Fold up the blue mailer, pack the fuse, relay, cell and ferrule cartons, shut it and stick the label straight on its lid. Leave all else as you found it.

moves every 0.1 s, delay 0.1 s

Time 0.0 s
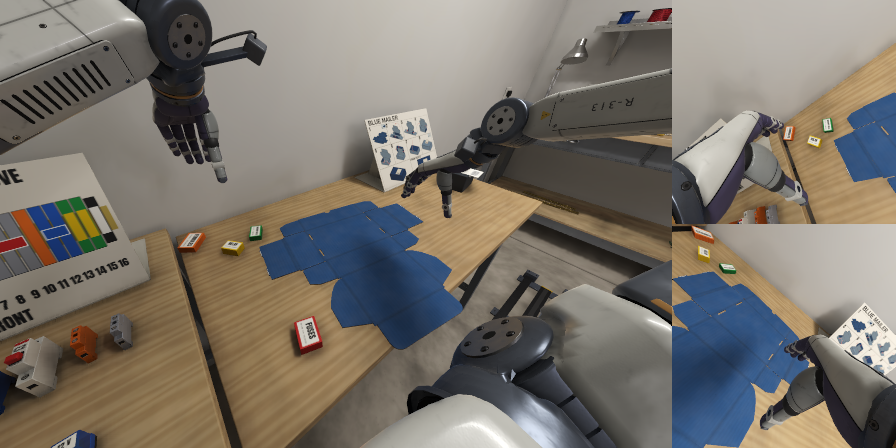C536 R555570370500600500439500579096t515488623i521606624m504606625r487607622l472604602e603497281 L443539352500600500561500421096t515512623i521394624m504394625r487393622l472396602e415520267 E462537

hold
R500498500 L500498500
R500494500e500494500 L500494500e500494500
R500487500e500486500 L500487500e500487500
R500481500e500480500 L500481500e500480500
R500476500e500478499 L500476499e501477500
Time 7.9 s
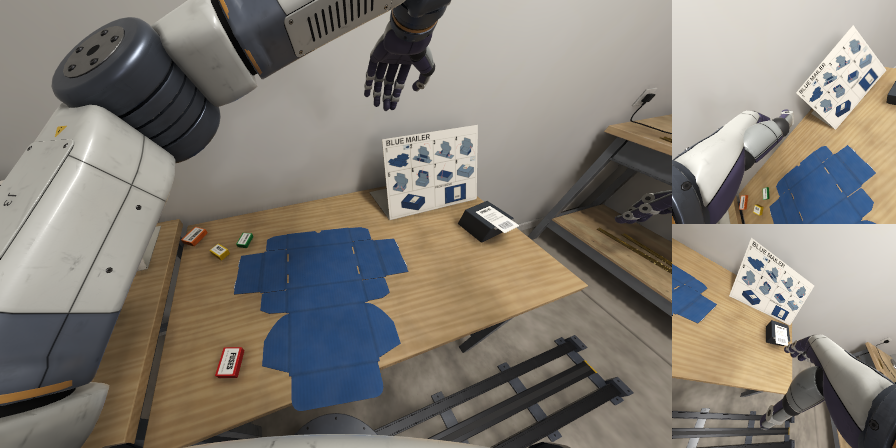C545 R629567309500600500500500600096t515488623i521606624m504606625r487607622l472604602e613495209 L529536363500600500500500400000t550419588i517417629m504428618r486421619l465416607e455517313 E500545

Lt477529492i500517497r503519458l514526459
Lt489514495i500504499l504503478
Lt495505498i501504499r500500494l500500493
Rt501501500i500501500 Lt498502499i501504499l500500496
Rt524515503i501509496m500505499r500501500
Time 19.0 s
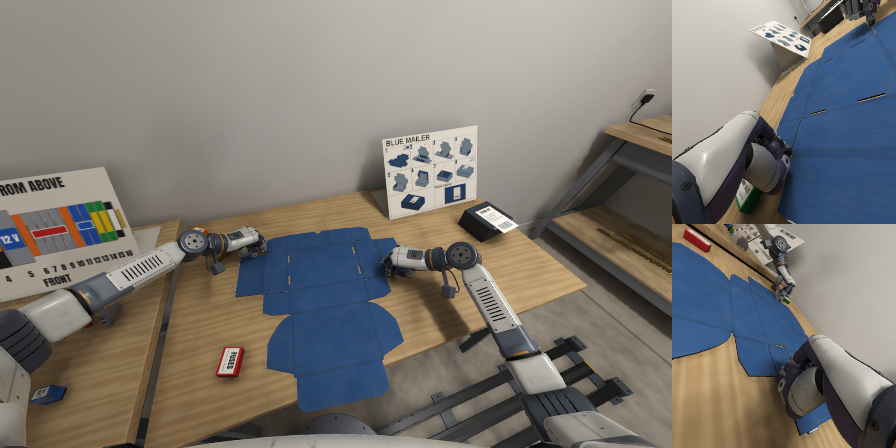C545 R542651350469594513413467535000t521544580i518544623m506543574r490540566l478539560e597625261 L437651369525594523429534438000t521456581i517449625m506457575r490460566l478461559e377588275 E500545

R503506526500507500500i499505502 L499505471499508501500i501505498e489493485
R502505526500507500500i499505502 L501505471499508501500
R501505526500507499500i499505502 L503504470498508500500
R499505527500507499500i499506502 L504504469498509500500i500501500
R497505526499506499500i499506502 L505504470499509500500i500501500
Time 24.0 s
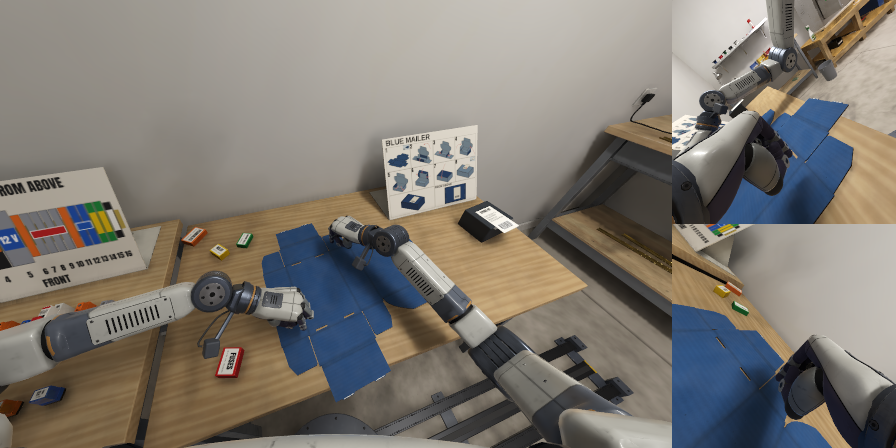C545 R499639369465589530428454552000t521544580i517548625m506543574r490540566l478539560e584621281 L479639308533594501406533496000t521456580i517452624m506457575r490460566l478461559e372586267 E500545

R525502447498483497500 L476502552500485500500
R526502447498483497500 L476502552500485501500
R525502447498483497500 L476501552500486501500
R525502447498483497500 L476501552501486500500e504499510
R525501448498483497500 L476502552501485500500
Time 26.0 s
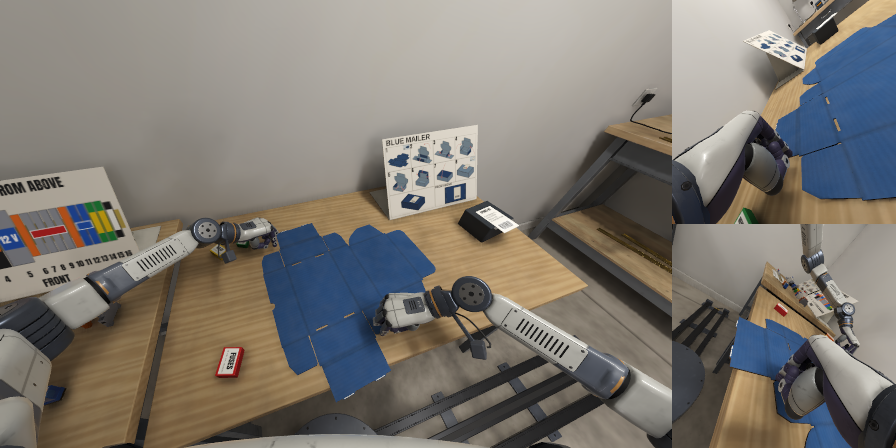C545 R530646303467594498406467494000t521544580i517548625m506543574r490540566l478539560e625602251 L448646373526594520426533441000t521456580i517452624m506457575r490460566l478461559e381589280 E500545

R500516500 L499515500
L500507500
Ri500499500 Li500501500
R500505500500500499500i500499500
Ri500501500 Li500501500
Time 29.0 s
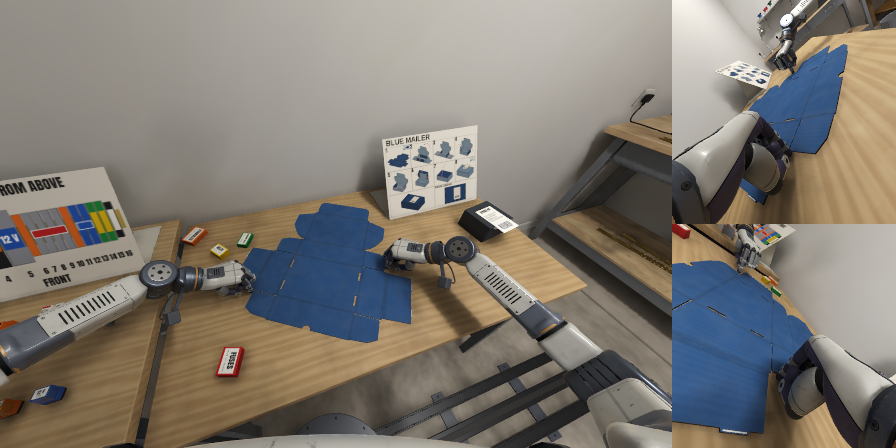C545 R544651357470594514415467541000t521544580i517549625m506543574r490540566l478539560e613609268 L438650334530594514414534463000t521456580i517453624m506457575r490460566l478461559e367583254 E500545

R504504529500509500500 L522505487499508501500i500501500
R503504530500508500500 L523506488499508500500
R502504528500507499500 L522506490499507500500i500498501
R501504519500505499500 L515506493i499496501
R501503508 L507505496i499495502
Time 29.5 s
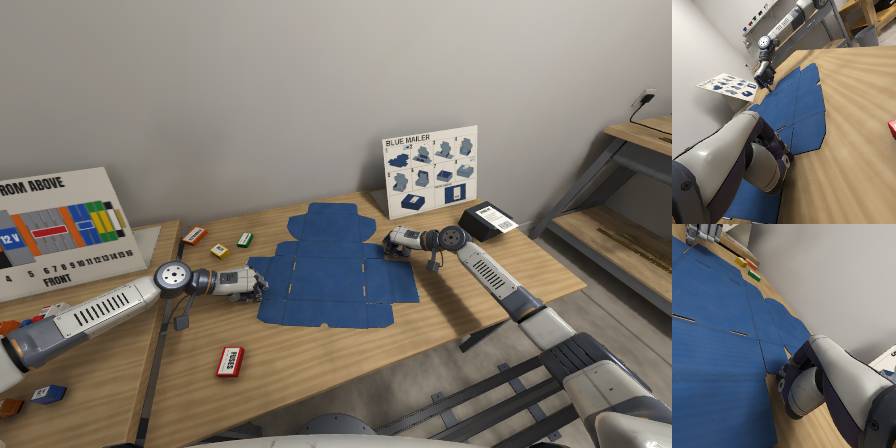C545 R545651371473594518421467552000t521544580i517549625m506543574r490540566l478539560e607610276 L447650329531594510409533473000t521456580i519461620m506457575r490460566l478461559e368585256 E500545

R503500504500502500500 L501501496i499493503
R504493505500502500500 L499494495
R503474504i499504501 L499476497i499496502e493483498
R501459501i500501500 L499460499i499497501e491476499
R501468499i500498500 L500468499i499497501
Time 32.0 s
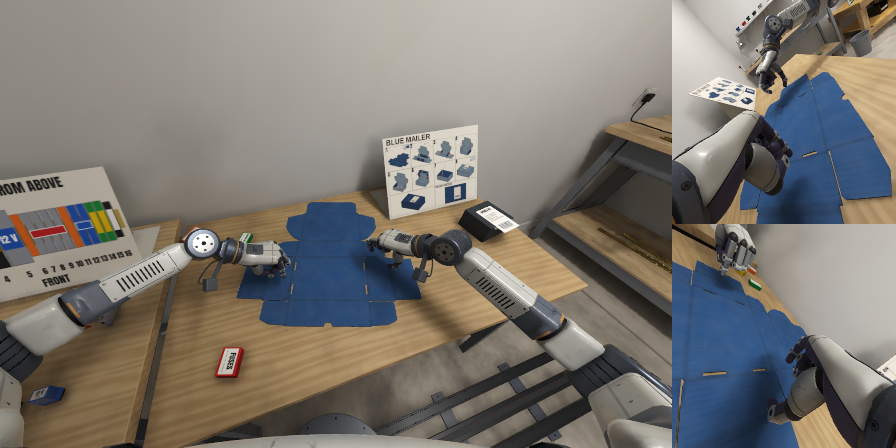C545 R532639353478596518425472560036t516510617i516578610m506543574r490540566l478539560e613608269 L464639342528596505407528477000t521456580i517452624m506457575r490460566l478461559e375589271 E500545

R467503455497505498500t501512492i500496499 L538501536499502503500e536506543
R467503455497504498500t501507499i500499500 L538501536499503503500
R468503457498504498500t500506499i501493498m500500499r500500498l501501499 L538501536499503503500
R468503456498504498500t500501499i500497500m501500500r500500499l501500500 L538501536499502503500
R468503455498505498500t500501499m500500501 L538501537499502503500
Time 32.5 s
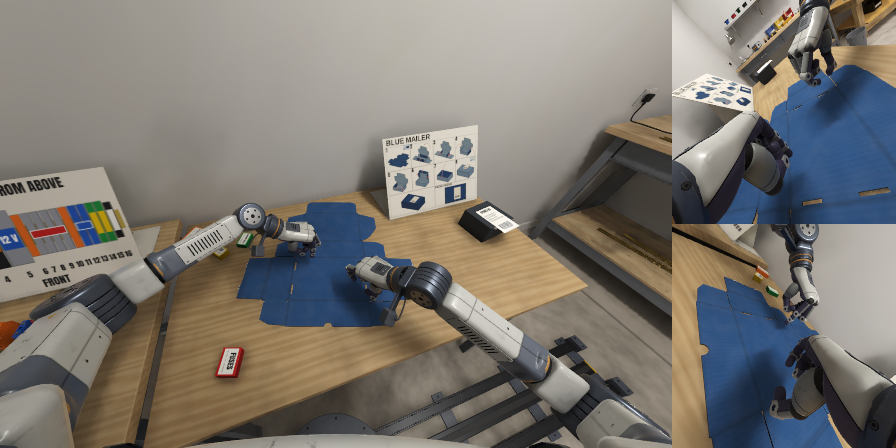C545 R516641330483597516429477567018t516523607i517568607m506544574r490540565l479539559e607618260 L483639361523597501405523481000t521456580i517452624m506457575r490460566l478461559e396593294 E500545

R468503455498505497500i500501501m500500501r500500501 L538501536499502503500
R468503456498504497500t501506499i501493498m500500498r500501499l500500499 L538501536499503503500
R470502460498504498500t501501500i500501500m500500499r500501500l500501500 L535501533499502503500
R483501476 L521500521
Rt500498501m500500501r500500501l500500501
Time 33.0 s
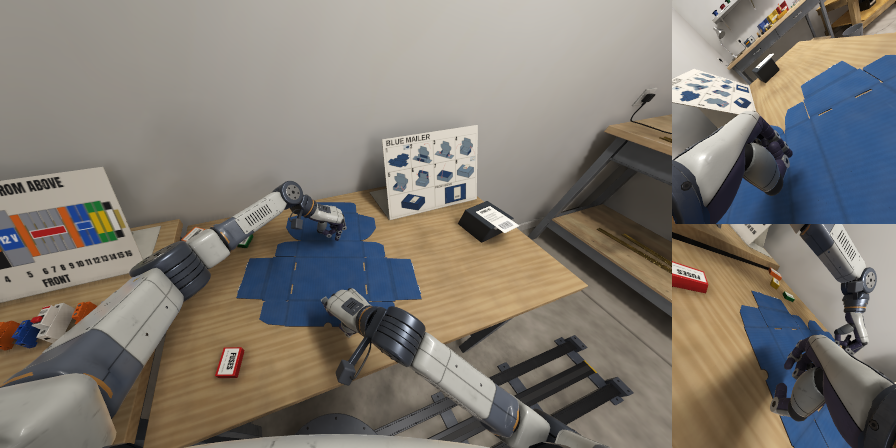C545 R500642308488598514434482573014t517526606i517567607m506543573r490541565l479539559e591630249 L502640379518598497403518485000t521456580i517452624m506457575r490460566l478461559e424590310 E500545

L499500501501500500500
hold
hold
R500500500
hold
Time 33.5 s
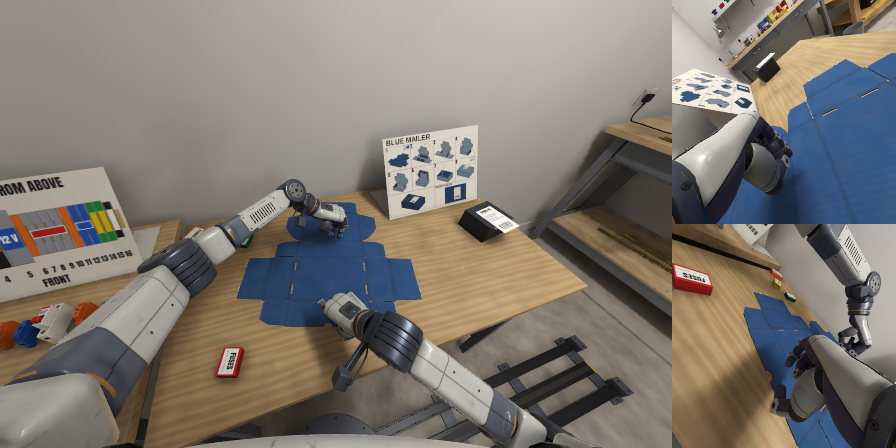C545 R500642307488598514434482573017t517525607i517570607m506543574r490540566l478539560e590630248 L503640379518598498403517485000t521456580i517452624m506457575r490460566l478461559e427590312 E500545

Re495503496
Re487507486
Re480510478
Re479509477 L500500500
R500501500
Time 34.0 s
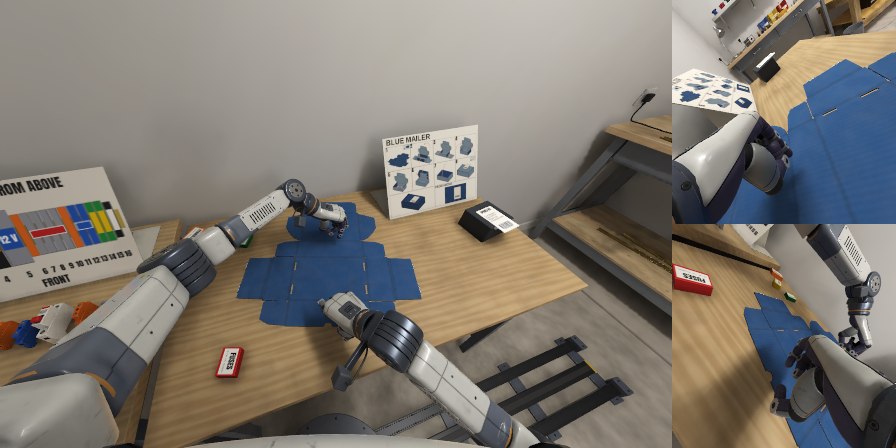C545 R499642307488598513434482573017t517525607i517570607m506543574r490540566l478539560e585633243 L503640379518598498403517485000t521456580i517452624m506457575r490460566l478461559e427590312 E500545

hold
hold
hold
hold
R500511503 L500511500
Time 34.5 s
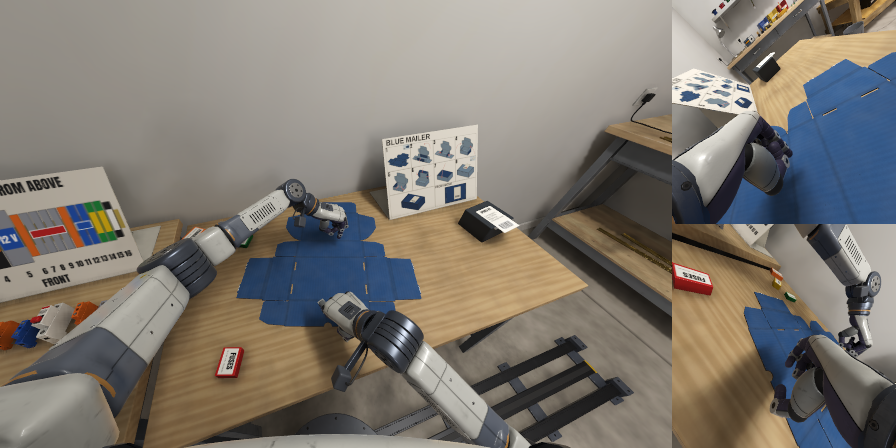C545 R499642307488598514434482573017t517525607i517570607m506543574r490540566l478539560e582634240 L503640379518598498403517485000t521456580i517452624m506457575r490460566l478461559e427590312 E500545

R501522505 L500522500e506505498
R501525506 L500525500
R501520506 L500519500
R500516505 L500515499
R500512504 L500511500
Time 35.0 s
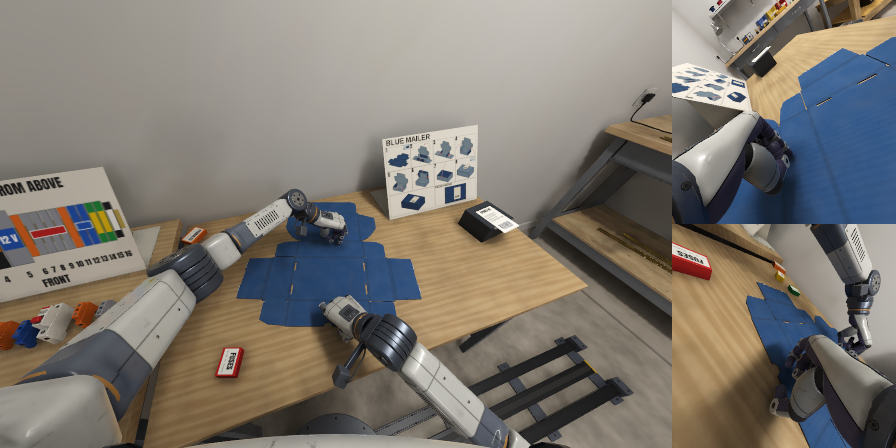C545 R500652310488598513434482573017t517525607i517570607m506543574r490540566l478539560e584633238 L503649379518598498403518485000t521456580i517452624m506457575r490460566l478461559e430592311 E500545

R500507502 L499510499i500501500
hold
Li500498501
hold
Li499497501
R500503504t500499501 Li499497501
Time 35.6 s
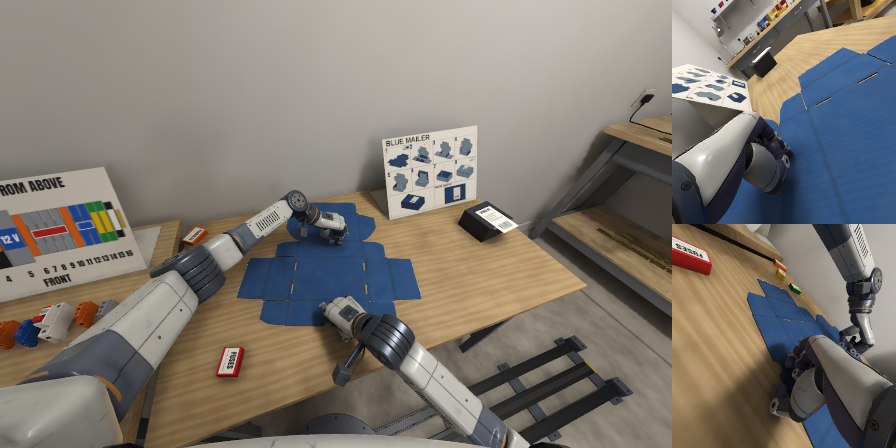C545 R500654311488598514434482573017t517525606i517570607m506543574r490540566l478539560e584633239 L503650380519598498403518485000t521456580i518454624m506457575r490460566l478461559e431593311 E500545

R500503507 Li499496501
R500503510t499499501 L499510500
R500504510
R500504509
hold
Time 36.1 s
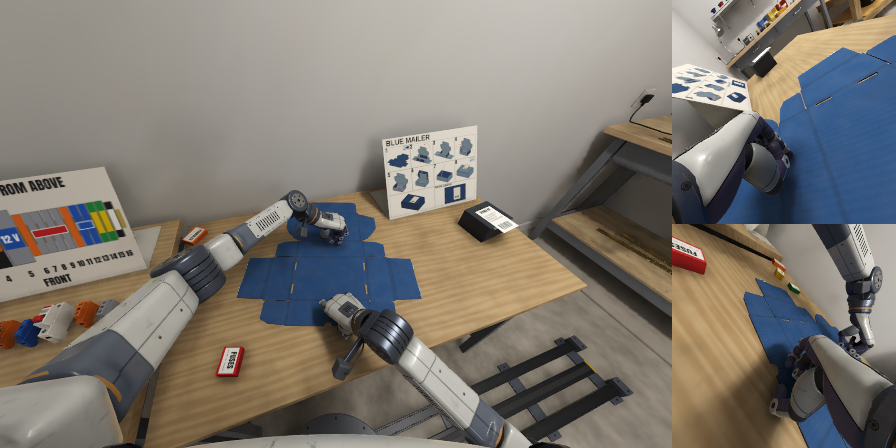C545 R499654313488598513434482573017t518524606i517570607m506543574r490540566l478539560e584634241 L503650380519598498403518485000t521456580i518454624m506457575r490460566l478461559e431593312 E500545

R501502505t498500501 Li499495502
R501499505t497500501
R501494505
R501487505500500500500t496501500 Li499494502
R501480505t496502499 Li499495502
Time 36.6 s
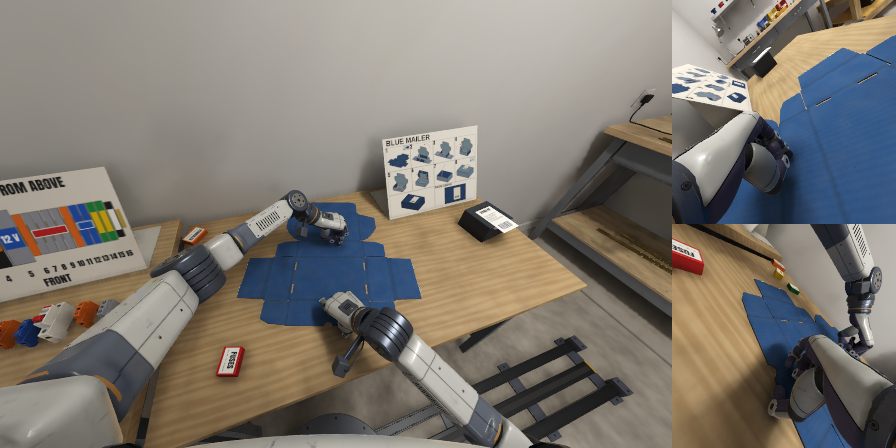C545 R500652314488598513434482573019t519522608i517570607m506543574r490540566l478539560e584634242 L503649380519598498403519485000t521456580i517454624m506457575r490460566l478461559e431593312 E500545

R501474506t496503499
R501469509t496504499 Li499495502
R501465511t496504498 Li499496501
R501462514504500500500t495505498 Li499495502
R501459517512500500500 Li499494502
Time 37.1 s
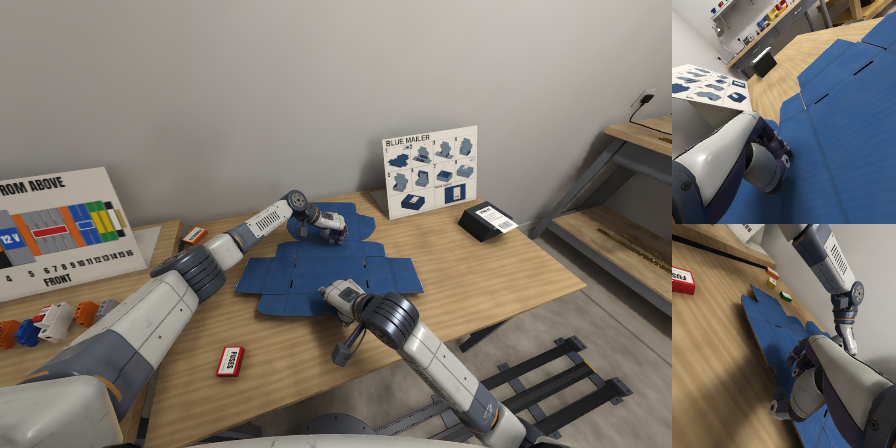C545 R499639316488598513434482573020t518522608i517570607m506543574r490540566l478539560e581634250 L503649380519598498403518485000t521456580i517453624m506457575r490460566l478461559e431593312 E500545

R501459520517500500500t496506498
R501460523519500500500
R501463525520500499500
R501466528520500499500
R500469529520499500500t499503500
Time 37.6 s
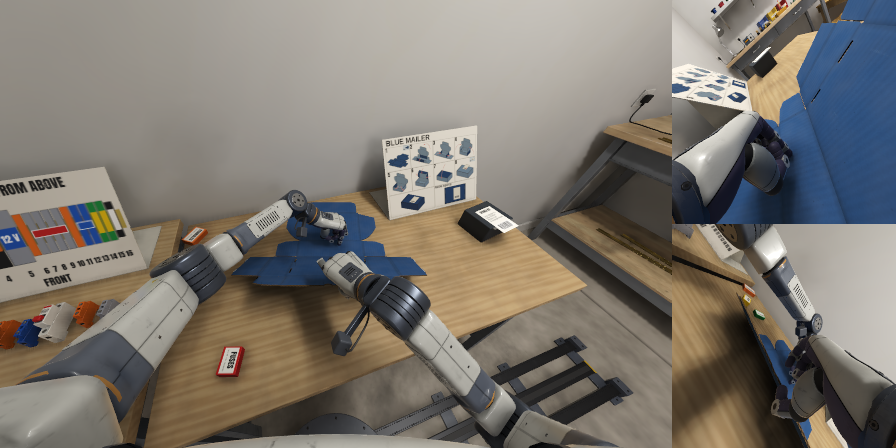C545 R500618325489591540434463566016t515525606i517570607m506543574r490540566l478539560e579633259 L503649381519598499403518485000t521456580i517452625m506457575r490460566l478461559e431593312 E500545

R501473528520499501500t502498500
R501480524518500500500t503497501 L499510499
R501490518515500500500
R500500512510500500500
R500506508505500500500 Li499494502
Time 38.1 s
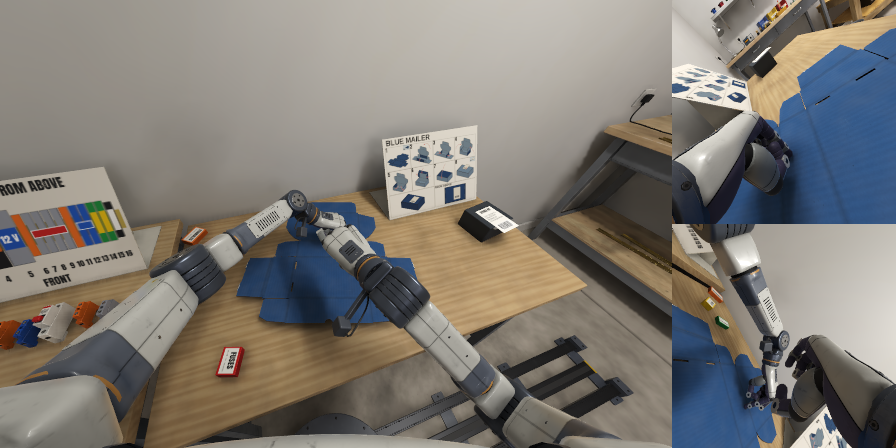C545 R500605338488574567434444550016t516525606i517570607m506543574r490540566l478539560e581631263 L503649380519598498403518485000t521456580i517452624m506457575r490460566l478461559e431593311 E500545

R500510505
R500512501497500501500
R501517492494500501500
R501526479490500500500
R500535471488500500500
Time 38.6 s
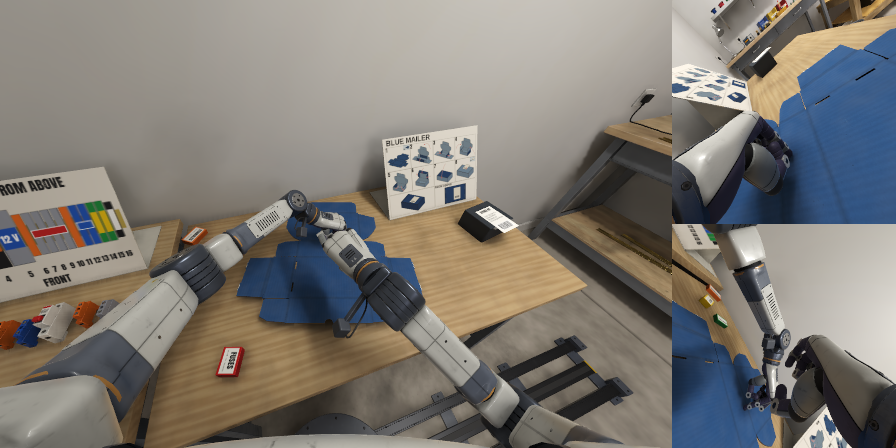C545 R500609340488572568434443549017t517525606i517570607m506543574r490540566l478539560e582631259 L503649380519598498403518485000t521456580i517452625m506457575r490460566l478461559e431593311 E500545

R500539472488500500500
R500542475488500500500
R500544479487500500500
R500544483488500500500
R500542488491500500500
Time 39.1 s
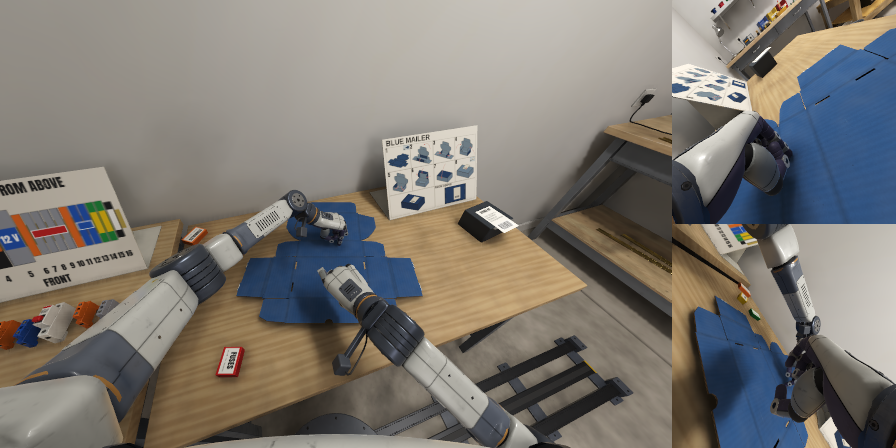C545 R500631324488586550434455561017t517525606i517570607m506543574r490540566l478539560e585633244 L503649380519598498403518485000t521456580i517452625m506457575r490460566l478461559e431593311 E500545

R500532492494500500500
R500516497
hold
R501501502499500500500
hold
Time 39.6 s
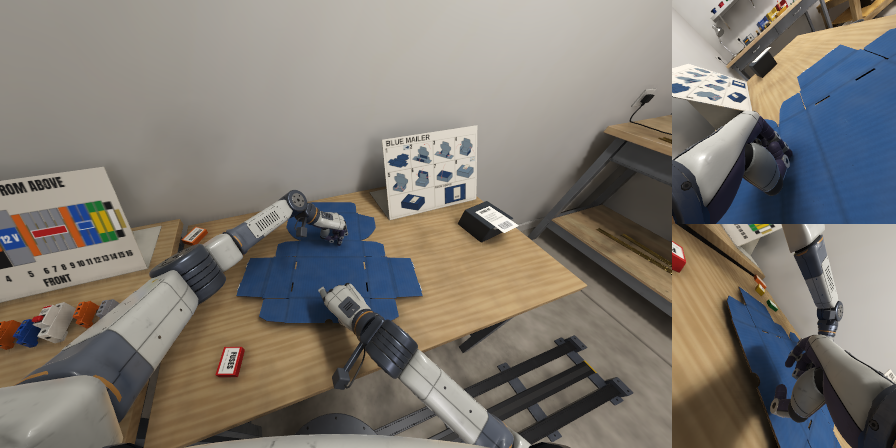C545 R500644319488590542434461564017t517525606i517570607m506543574r490540566l478539560e586633238 L503649380519598498403518485000t521456580i517452625m506457575r490460566l478461559e431593311 E500545

hold
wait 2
R500501502
R500501503
hold
hold
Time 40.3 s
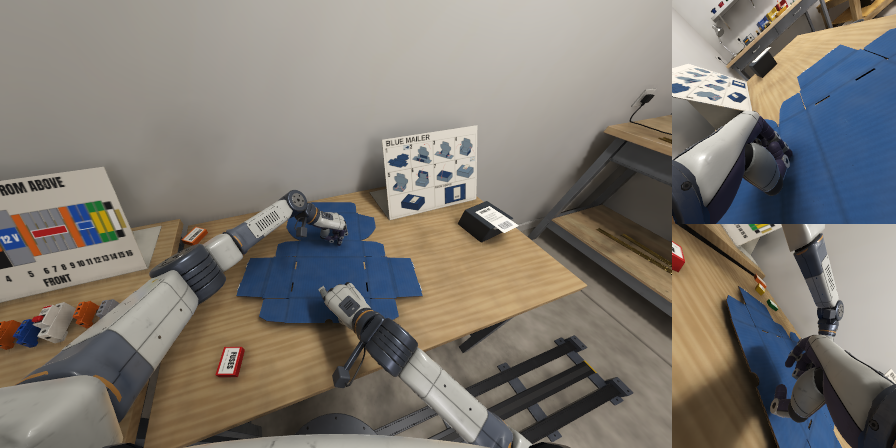C545 R500644320488590541434462565017t517525606i517570607m506543574r490540566l478539560e586633239 L503649380519598498403518485000t521456580i517452625m506457575r490460566l478461559e431593311 E500545

hold
L495495489502501499500
L489481477504502496500
L481473464508502491500i500499500
L477476455511503488500i501503499e437512464
L478490453510504488500i501504499
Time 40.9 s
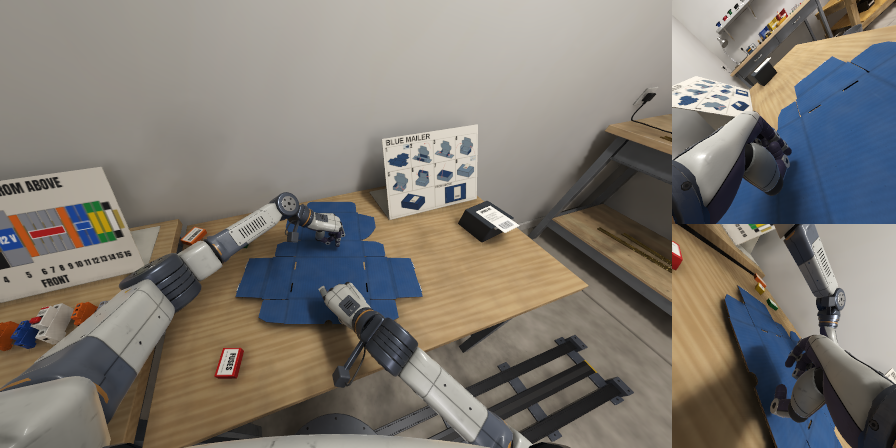C545 R500644319488590541434462565017t517525606i517570607m506543574r490540566l478539560e586633238 L499643371525597504404525488000t521456580i517448626m506457575r490460566l478461559e416596304 E500545

L483501459507505490500i499500500
L487510465505505491500i500499500
L490513470503504492500
L493517479502502495500
L496519489i500501500
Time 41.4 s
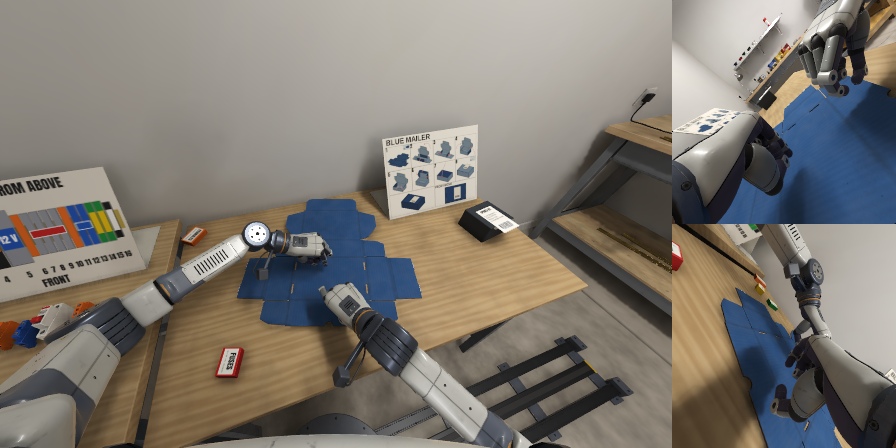C545 R500644319488590541434462565017t517525606i517570607m506543574r490540566l478539560e586633238 L491643352542590514409542499000t521456580i518452624m506457575r490460566l478461559e397604286 E500545

L499520496i500502499
L500518499i500501500
L500511499i500499500
L499510499
hold
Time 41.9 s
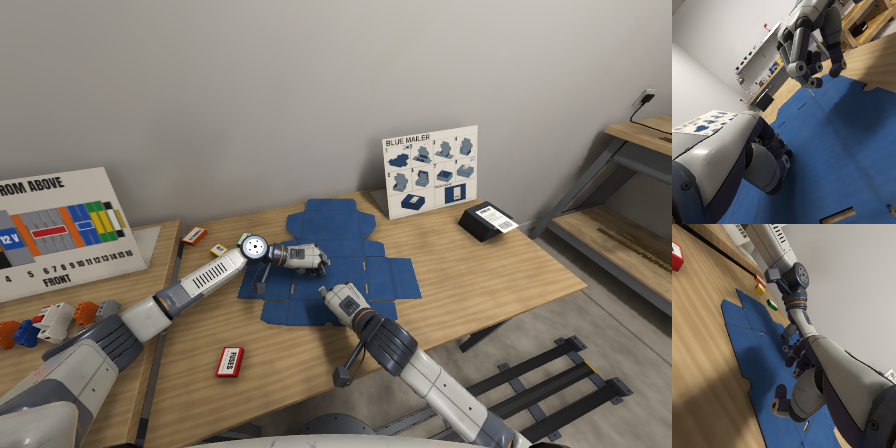C545 R500644320488590541434462565017t517525606i517570607m506543574r490540566l478539560e586633238 L490650349544589515410544500000t521456580i518453624m506457575r490460566l478461559e397607282 E500545

Li499498501
hold
R500502497496500500500 L502500504499500502500e501495507
R501505491489500500500 L505485511498499503500e501487515
R501506486484500500500 L510475525497497505500e508482526
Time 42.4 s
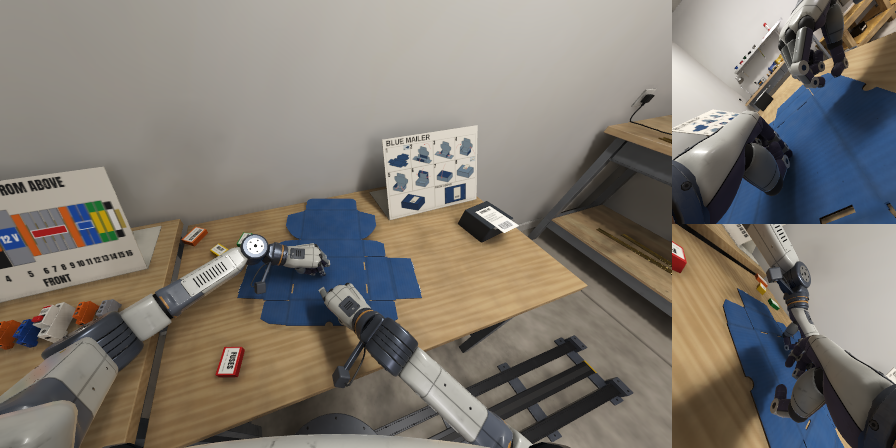C545 R500644318488592538434464566017t517525606i517570607m506543574r490540566l478539560e586633239 L490649350543589514410543500000t521456580i517452624m506457575r490460566l478461559e397607283 E500545

R501506482482500500500 L514476537496496508500i500499500e520479537
R501508483484499500500 L518488545493495511500i500499500
R501512489489499500500 L521501549490495512500i500499500
R501515496 L522510546490496511500
R500514500498500500500 L520512539491497511500i500498501
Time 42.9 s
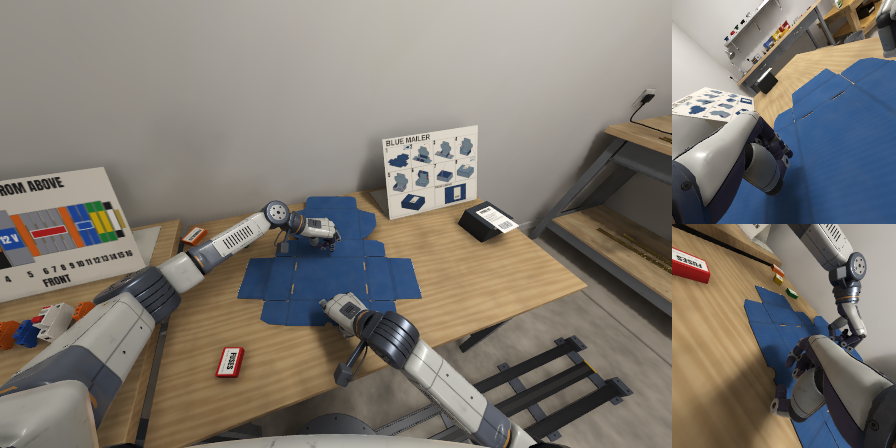C545 R500649310488598514434482572017t517525606i517570607m506543574r490540566l478539560e586633241 L498644370527596505405527489000t521456580i518454624m506457575r490460566l478461559e411597301 E500545

R500512502 L514514527493498508500i500498501
R500510503 L507518514
R500508502 L501518505500499501500
hold
Rt501499501 L498508500i499498501
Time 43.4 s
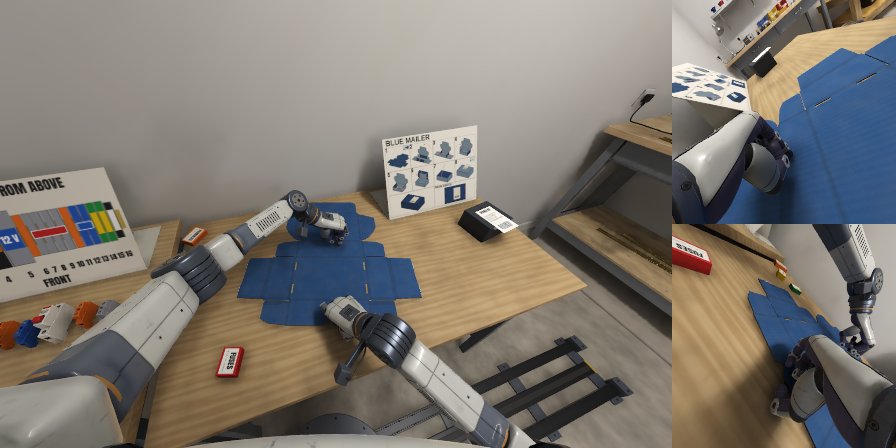C545 R500654311488598513434482573016t516525606i517570607m506543574r490540566l478539560e586633241 L503650380519598498403518484000t521456580i518454624m506457575r490460566l478461559e431593311 E500545

hold
R500504502
R500504503
R500504506 Li499497501
R499503510t501498501
R499503511 Li499496501
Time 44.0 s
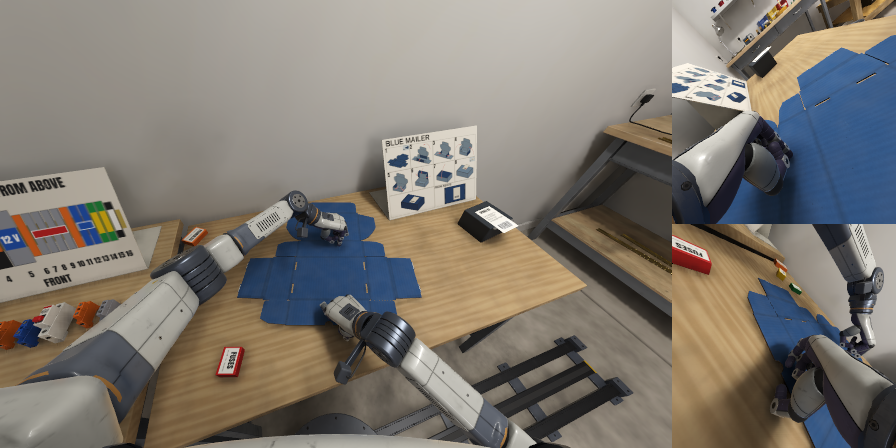C545 R500654311488598513433483573017t517525606i517570607m506543574r490540566l478539560e586633241 L503650380519598498403518484000t521456580i518454624m506457575r490460566l478461559e431594311 E500545

R500504510t500499501
R500504507 Li499495501
R500503505t499500502
R500500504t498500502
R500497504t497501501
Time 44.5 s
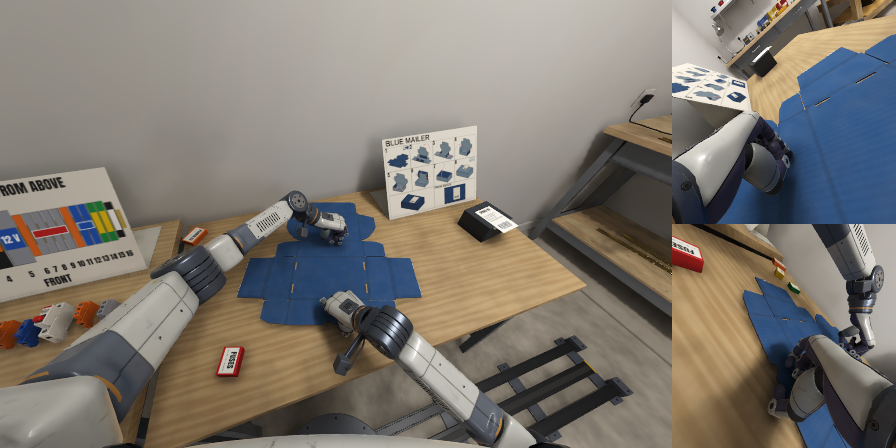C545 R500654315488598513434483573018t519523606i517570607m506543574r490540566l478539560e585633244 L503650380519598498403518484000t521456580i517454624m506457575r490460566l478461559e431594312 E500545

R501491504
R501484504t496502500
R500477505t496503499
R500472506
R500467509t497504499 Li499495501
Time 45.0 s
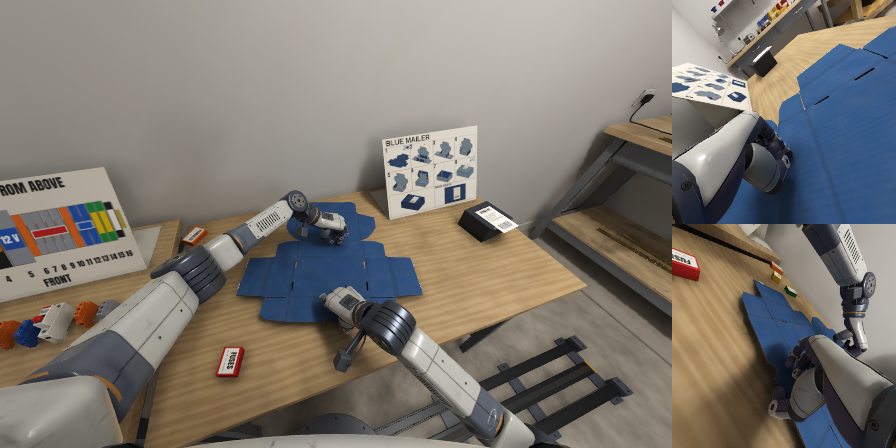C545 R500648315488598513434482573020t518522608i517570607m506543574r490540566l478539560e584633246 L503650380519598498403518484000t521456580i517453624m506457575r490460566l478461559e431593311 E500545

R501467511t497504499
R501478509
Rt498504498 Li499494501
hold
hold
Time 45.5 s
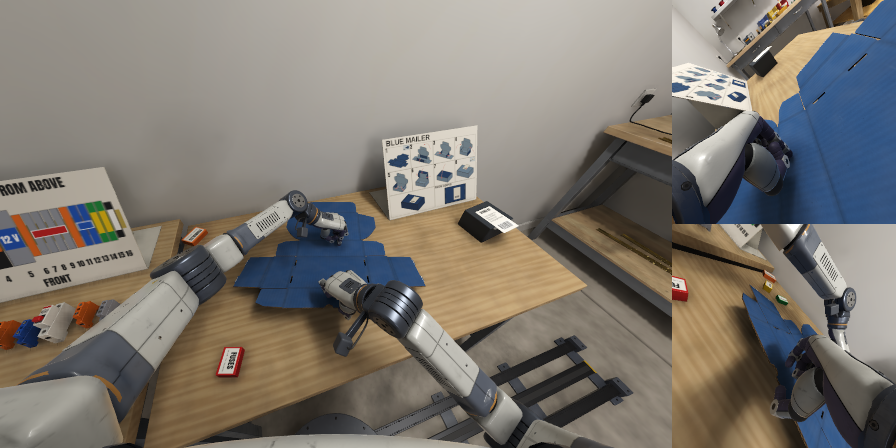C545 R500635317488598513434482573018t517524607i517570607m506543574r490540566l478539560e582633254 L503650380519598498403518484000t521456580i517453624m506457575r490460566l478461559e431593311 E500545

R501486508508500500500t498503499
R501472514515500500500 Li498494502
R501467518519500500500
R501468520520500500500 Li498493502
R501469522520500500500
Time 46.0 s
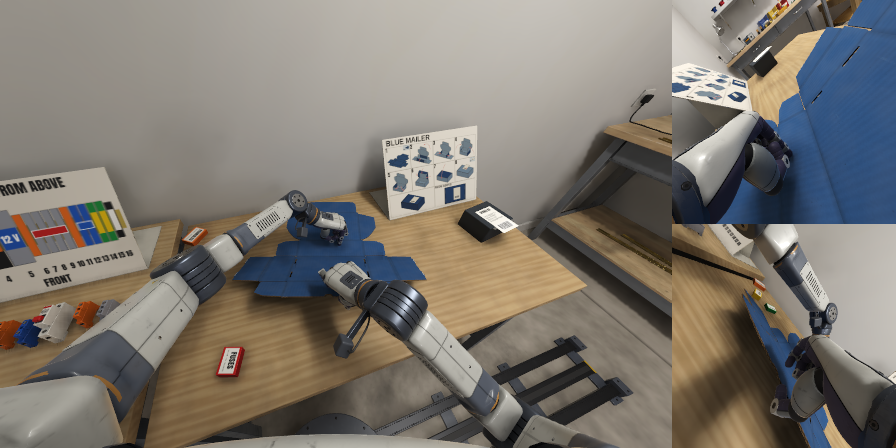C545 R500626322488595529434470569017t517525606i517570607m506543574r490540566l478539560e582632256 L503650380519598498403518484000t521456580i517452625m506457575r490460566l478461559e431593311 E500545

R501472522519500500500t498502500
R501483516512500500500 Li499494501
R501493508t499501501
Rt500500501
Li498490503
